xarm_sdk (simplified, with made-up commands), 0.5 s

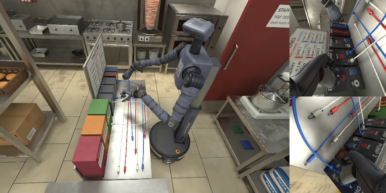R 618 -287 98, 65 -46 -60, 19 87 -46, 9, tips 16 30 124, 16 65 126, 6 43 72, -10 41 63, -22 40 57. L 565 111 154, 67 23 -71, -48 86 -17, 9, tips 15 -30 124, 15 -65 125, 6 -43 70, -10 -41 64, -21 -39 59. Base. Camera 366 924 1002, 1 -72 -70, -100 -7 6
right.set_servo_cartesian([618.5, -287.0, 97.8, -142.8, 40.8, -166.2])
right.set_gripper_position(80)
right.move_thumb(15.6, 29.7, 124.4)
right.move_index(15.5, 64.6, 125.7)
right.move_middle(6.2, 42.9, 71.6)
right.move_ring(-9.9, 41.4, 63.3)
right.move_little(-21.7, 39.6, 57.3)
left.set_servo_cartesian([565.5, 111.3, 154.4, -166.6, 43.2, -141.6])
left.set_gripper_position(81)
left.move_thumb(15.2, -29.7, 124.0)
left.move_index(15.5, -65.0, 125.3)
left.move_middle(6.4, -42.8, 70.5)
left.move_ring(-9.7, -41.5, 64.1)
left.move_little(-21.2, -39.2, 58.9)
base.move(0.0, 0.0, 0.0)

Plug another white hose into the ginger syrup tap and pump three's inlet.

right.set_servo_cartesian([610.8, -270.5, 123.7, -145.6, 44.7, -184.7])
right.move_thumb(15.4, 29.7, 124.5)
right.move_index(15.3, 64.9, 125.6)
right.move_middle(6.6, 43.0, 74.5)
right.move_ring(-9.9, 40.1, 65.4)
right.move_little(-21.4, 39.0, 59.6)
left.set_servo_cartesian([548.5, 232.9, 167.5, -164.5, 43.8, -123.3])
left.set_gripper_position(77)
left.move_thumb(15.0, -29.8, 124.0)
left.move_index(15.4, -65.1, 125.2)
left.move_middle(6.4, -43.6, 74.2)
left.move_ring(-9.8, -40.6, 65.6)
left.move_little(-20.7, -39.1, 59.2)
base.move(-0.1, 0.0, 0.0)
